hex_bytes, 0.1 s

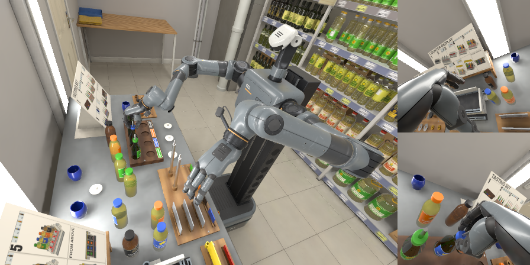R -224 648 754, -1 100 0, -99 -1 15, 16, tips 17 29 123, 25 61 125, 6 62 124, -14 43 56. L 92 442 323, 0 100 0, 69 0 72, 96, tips 17 13 122, 29 -106 123, 6 -107 125, -18 -107 121. Base. Camera 815, 11 64 76, 99 -17 0

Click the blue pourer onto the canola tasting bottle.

800800800800800800FD1800800800800800800800800800800800800800800800800800800000800800800800800800800800800800800800800800800
